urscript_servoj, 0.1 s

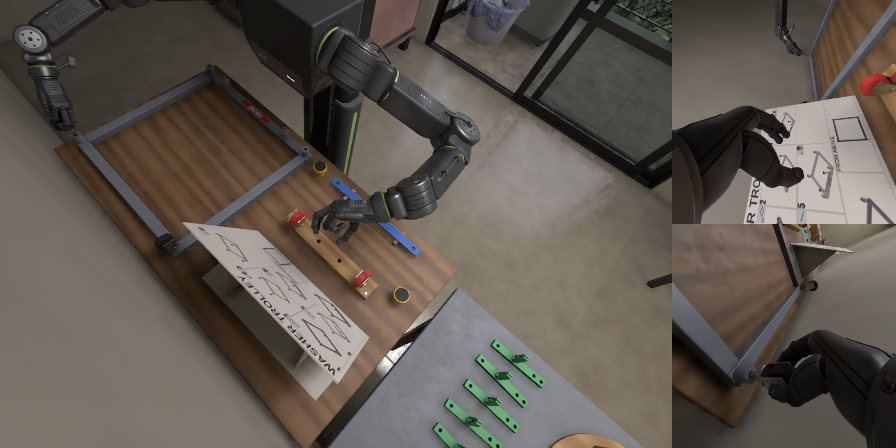R joints 73 59 -82 64 127 -57 -108, 608 -369 901, 45 -2 -89, 4 100 0, 22, tips 12 21 104, 20 56 105, 6 56 106, -8 36 47, -18 35 43. L joints 129 129 -114 121 118 -60 -86, 361 427 1022, 65 0 -76, -36 88 -31, 43, tips 13 -12 104, 20 -67 105, 5 -67 105, -8 -34 55, -18 -33 51. Torso joints 707. Base. Camera 609 610 1671, -38 -26 -89, -69 72 8
servoj([1.2775, 1.0267, -1.4349, 1.1119, 2.2085, -0.9957, -1.8859]) # right
rq_move(185) # right
set_thumb([0.012, 0.021, 0.104]) # right
set_index([0.020, 0.056, 0.105]) # right
set_middle([0.006, 0.056, 0.106]) # right
set_ring([-0.008, 0.036, 0.047]) # right
set_little([-0.018, 0.035, 0.043]) # right
servoj([2.2573, 2.2477, -1.9912, 2.1132, 2.0508, -1.0390, -1.4962]) # left
rq_move(120) # left
set_thumb([0.013, -0.012, 0.104]) # left
set_index([0.020, -0.067, 0.105]) # left
set_middle([0.005, -0.067, 0.105]) # left
set_ring([-0.008, -0.034, 0.055]) # left
set_little([-0.018, -0.033, 0.051]) # left
set_torso([0.707])
set_base([0.000, 0.000, 0.0000])

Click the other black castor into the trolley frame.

servoj([1.2631, 1.0239, -1.4316, 1.1085, 2.2121, -0.9835, -1.8945]) # right
rq_move(232) # right
set_thumb([0.013, 0.039, 0.099]) # right
set_index([0.019, 0.048, 0.103]) # right
set_middle([0.006, 0.046, 0.102]) # right
rq_move(119) # left
set_middle([0.005, -0.068, 0.105]) # left
set_base([0.000, 0.000, 0.0001])
